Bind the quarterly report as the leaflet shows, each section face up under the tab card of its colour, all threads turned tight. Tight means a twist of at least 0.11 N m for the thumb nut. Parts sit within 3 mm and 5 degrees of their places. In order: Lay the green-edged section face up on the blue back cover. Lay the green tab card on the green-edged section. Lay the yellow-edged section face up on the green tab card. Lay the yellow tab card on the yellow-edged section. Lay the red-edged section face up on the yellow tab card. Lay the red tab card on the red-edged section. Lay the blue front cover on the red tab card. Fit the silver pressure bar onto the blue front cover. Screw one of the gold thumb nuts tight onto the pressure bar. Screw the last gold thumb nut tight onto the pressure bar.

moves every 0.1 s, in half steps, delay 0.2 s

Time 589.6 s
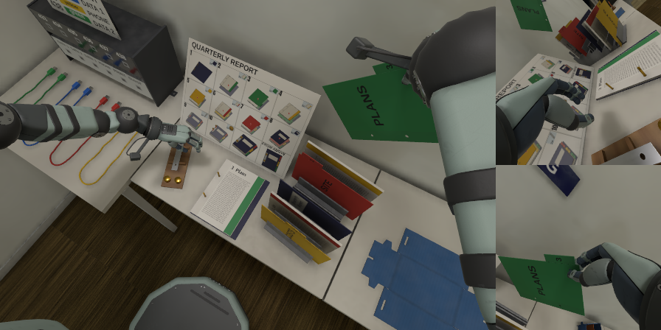C566 R559589324507597524565478573000t513535604i519544605m507543605r492536547e534545226 L452690349531595500405531499030t512482604i520439605m505439605r491466555e384602313

Ri499492497m500493496
R494504494501504504500
R484512490497510514500t501517493i498492497
R471524486494518523500m499492496
R458534481490528535500m498491495
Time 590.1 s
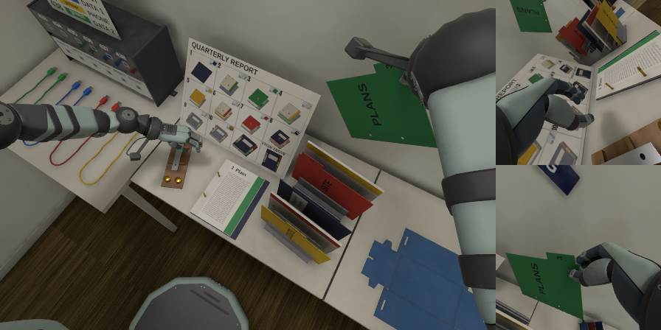C566 R558590323504597523567480571000t515535604i521545605m506543605r492536547e534545226 L452690349531595500405531499030t512482604i520439605m505439605r491466555e384602313

R450540479488532540500
R451542477488534540500
R451544475488534542500m500493497
R451544475490532543500e489508520
R451544475490532541500e489502513
